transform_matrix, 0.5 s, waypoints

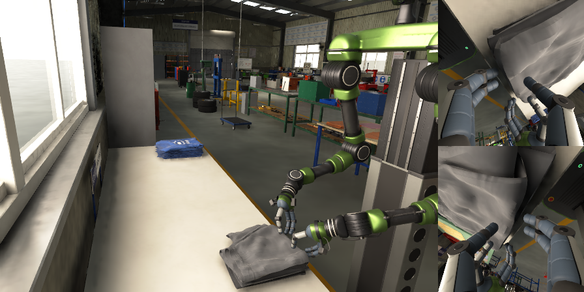R 363 -91 75, 23 47 -85, -85 -33 -41, 43, tips 0 -30 146, 12 29 147, -12 29 147. L 365 35 75, 23 -47 -85, 85 -33 41, 43, tips 0 30 146, 12 -29 147, -12 -29 147. Base. Camera 978 823 746, -31 -91 -28, -95 32 3
right matrix: 0.477 -0.848 0.232 0.363 -0.818 -0.331 0.470 -0.091 -0.321 -0.414 -0.852 0.075; gripper: 0.043; thumb: 0.000 -0.030 0.146; index: 0.012 0.029 0.147; middle: -0.012 0.029 0.147
left matrix: 0.474 0.851 0.226 0.365 0.819 -0.331 -0.470 0.035 -0.325 0.408 -0.853 0.075; gripper: 0.043; thumb: 0.000 0.030 0.146; index: 0.012 -0.029 0.147; middle: -0.012 -0.029 0.147
base: 0.000 0.000 0.000

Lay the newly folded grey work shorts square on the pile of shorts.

right matrix: 0.477 -0.850 0.223 0.364 -0.813 -0.331 0.480 -0.102 -0.334 -0.410 -0.849 0.115; gripper: 0.060; thumb: 0.000 -0.039 0.146; index: 0.012 0.038 0.147; middle: -0.012 0.038 0.147
left matrix: 0.480 0.849 0.221 0.365 0.811 -0.334 -0.480 0.051 -0.334 0.409 -0.849 0.115; gripper: 0.060; thumb: 0.000 0.039 0.146; index: 0.012 -0.038 0.147; middle: -0.012 -0.038 0.147
